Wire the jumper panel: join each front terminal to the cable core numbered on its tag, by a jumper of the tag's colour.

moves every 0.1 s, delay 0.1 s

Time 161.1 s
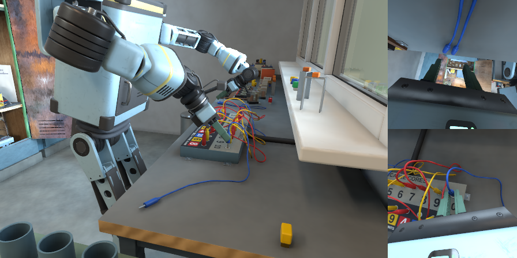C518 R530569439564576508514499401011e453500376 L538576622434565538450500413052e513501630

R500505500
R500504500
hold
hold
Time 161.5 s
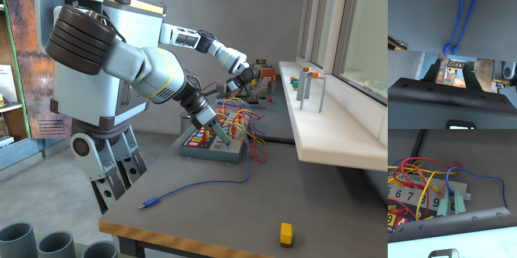C518 R530570440565576508514499401011e453501377 L538576622434565538450500413052e513501629

R500508500500500501500 L500501500497500502465
R500513500500500502500 L501501500494501504500
R500515500e506502503 L502502500490501506500
R500516500500500503500e506502503 L502503500487501508500
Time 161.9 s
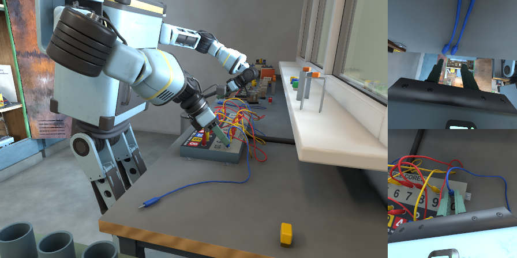C518 R530572440564576508514499401011e453501377 L538577622432564536450494414035e514502629

R500513499 L502503500485502509500
R499511499 L503503499485502509500
R499506499500500502500 L503503500485501508500
R500500500500500500500 L503502500486501508500
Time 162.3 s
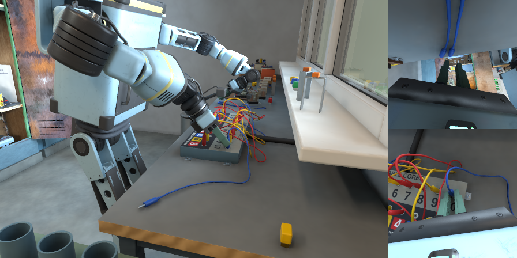C518 R530573440564576508514499401011e454501377 L538578622424561524450470419017e515505626

R500499500 L502501500488502506500
L501501499492501505500
L499503499496500503500
L498505498
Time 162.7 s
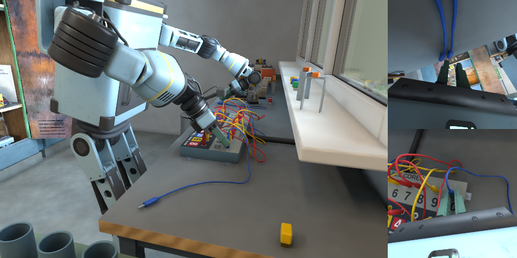C518 R530573440564576508514499401011e454502377 L539579622419556514453451426017e517509623

L499505499
L500503500
L502503504
L504505506501501499500
